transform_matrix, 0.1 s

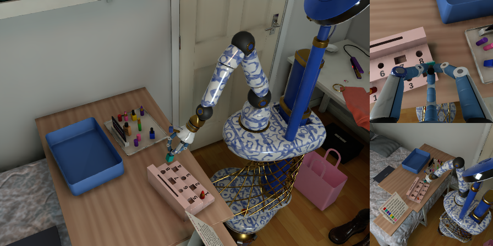R 522 95 139, 59 2 -81, -36 -89 -28, 11, tips 0 -15 145, 11 6 144, -10 6 144. Base. Camera 796 1110 1326, -22 -69 -69, -95 30 2
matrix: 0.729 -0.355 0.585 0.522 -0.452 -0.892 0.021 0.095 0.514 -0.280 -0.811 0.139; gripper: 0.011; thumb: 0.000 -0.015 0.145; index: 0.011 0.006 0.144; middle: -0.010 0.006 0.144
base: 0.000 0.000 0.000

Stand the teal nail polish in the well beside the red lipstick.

matrix: 0.777 -0.352 0.523 0.502 -0.432 -0.901 0.035 0.144 0.459 -0.253 -0.852 0.134; gripper: 0.000; thumb: 0.000 -0.007 0.141; index: 0.003 -0.001 0.138; middle: -0.003 0.001 0.139
